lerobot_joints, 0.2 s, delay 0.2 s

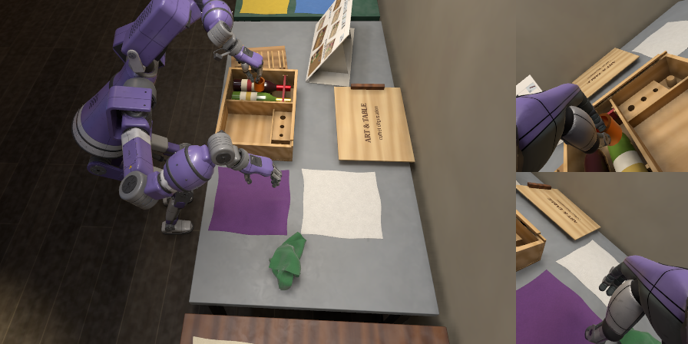R joints 110 88 -48 98 87 -80 10, 488 -470 183, 0 0 -100, 100 0 0, 60, tips 15 9 124, 21 84 125, 4 84 125, -12 85 122. L joints 143 31 -85 115 71 -82 72, 513 -2 174, 6 -1 -100, -96 27 -6, 0, tips 15 -40 124, 16 -54 125, 6 -45 63, -10 -43 56. Torso joints 291. Base. Camera 452 -1133 1202, 2 56 -83, 99 -10 -4
{"right_j1.pos": 110.1, "right_j2.pos": 88.0, "right_j3.pos": -48.4, "right_j4.pos": 98.0, "right_j5.pos": 86.8, "right_j6.pos": -80.1, "right_j7.pos": 9.7, "right_grip.pos": 62, "right_thumb_x.pos": 14.9, "right_thumb_y.pos": 9.4, "right_thumb_z.pos": 124.4, "right_index_x.pos": 20.8, "right_index_y.pos": 83.9, "right_index_z.pos": 125.4, "right_middle_x.pos": 3.9, "right_middle_y.pos": 83.9, "right_middle_z.pos": 125.2, "right_ring_x.pos": -12.3, "right_ring_y.pos": 84.8, "right_ring_z.pos": 121.5, "left_j1.pos": 142.5, "left_j2.pos": 30.6, "left_j3.pos": -85.5, "left_j4.pos": 115.3, "left_j5.pos": 71.1, "left_j6.pos": -82.0, "left_j7.pos": 71.6, "left_grip.pos": 0, "left_thumb_x.pos": 14.9, "left_thumb_y.pos": -39.9, "left_thumb_z.pos": 123.8, "left_index_x.pos": 16.3, "left_index_y.pos": -54.4, "left_index_z.pos": 125.2, "left_middle_x.pos": 6.5, "left_middle_y.pos": -45.0, "left_middle_z.pos": 62.5, "left_ring_x.pos": -10.0, "left_ring_y.pos": -43.0, "left_ring_z.pos": 55.5, "t1.pos": 290.6, "forward.pos": 0.0, "left.pos": 0.0, "turn_left.pos": 0.0}

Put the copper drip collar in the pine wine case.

{"right_j1.pos": 110.2, "right_j2.pos": 88.0, "right_j3.pos": -48.3, "right_j4.pos": 98.0, "right_j5.pos": 86.8, "right_j6.pos": -80.2, "right_j7.pos": 9.7, "right_grip.pos": 62, "right_thumb_x.pos": 15.0, "right_thumb_y.pos": 9.1, "right_thumb_z.pos": 124.4, "right_index_x.pos": 20.7, "right_index_y.pos": 83.4, "right_index_z.pos": 125.4, "right_middle_x.pos": 3.9, "right_middle_y.pos": 83.5, "right_middle_z.pos": 125.4, "right_ring_x.pos": -12.3, "right_ring_y.pos": 84.2, "right_ring_z.pos": 121.5, "left_j1.pos": 142.5, "left_j2.pos": 17.0, "left_j3.pos": -86.5, "left_j4.pos": 103.3, "left_j5.pos": 69.3, "left_j6.pos": -80.6, "left_j7.pos": 72.3, "left_grip.pos": 0, "left_thumb_x.pos": 16.9, "left_thumb_y.pos": -52.0, "left_thumb_z.pos": 119.6, "left_index_x.pos": 19.0, "left_index_y.pos": -41.5, "left_index_z.pos": 120.1, "left_middle_x.pos": 6.4, "left_middle_y.pos": -44.9, "left_middle_z.pos": 62.3, "left_ring_x.pos": -10.0, "left_ring_y.pos": -42.2, "left_ring_z.pos": 56.0, "t1.pos": 289.8, "forward.pos": 0.1, "left.pos": 0.0, "turn_left.pos": 0.0}
